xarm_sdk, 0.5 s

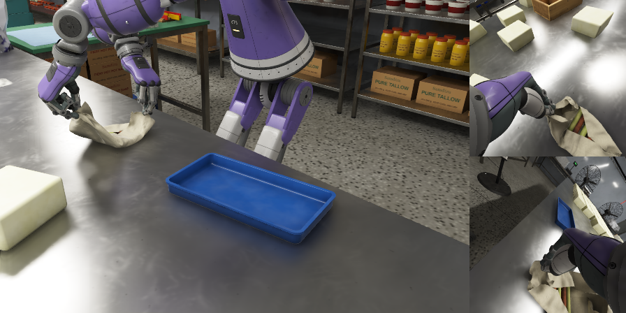R 377 11 60, 14 1 -99, 1 100 1, 0, tips 16 40 125, 23 48 125, 8 47 125, -10 43 55. L 573 22 114, -44 -15 -89, -86 36 36, 0, tips 15 -40 125, 23 -45 124, 6 -50 127, -10 -43 56. Base. Camera 944 931 466, -62 -64 -46, -72 69 0
right.set_servo_cartesian([376.5, 11.2, 59.7, 179.5, 8.1, 179.1])
right.set_gripper_position(0)
right.move_thumb(16.0, 40.3, 124.6)
right.move_index(22.6, 48.0, 125.0)
right.move_middle(7.6, 47.4, 124.9)
right.move_ring(-10.1, 43.1, 55.5)
left.set_servo_cartesian([573.4, 22.3, 114.0, 157.9, -16.6, -106.0])
left.set_gripper_position(0)
left.move_thumb(15.5, -40.2, 125.0)
left.move_index(23.2, -45.1, 123.8)
left.move_middle(6.2, -49.9, 127.3)
left.move_ring(-9.9, -42.8, 55.7)
base.move(0.0, 0.0, 0.0)

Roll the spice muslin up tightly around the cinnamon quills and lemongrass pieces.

right.set_servo_cartesian([390.7, 10.2, 76.3, 179.4, 9.4, 179.0])
right.move_thumb(17.5, 60.8, 116.4)
right.move_index(20.6, 40.2, 121.7)
right.move_middle(5.3, 39.2, 120.5)
right.move_ring(-10.1, 42.5, 56.0)
left.set_servo_cartesian([554.4, 21.7, 137.8, 157.8, -16.6, -106.0])
left.move_thumb(17.2, -61.9, 116.5)
left.move_index(20.8, -39.1, 121.0)
left.move_middle(5.1, -38.0, 120.3)
left.move_ring(-9.9, -42.4, 56.3)
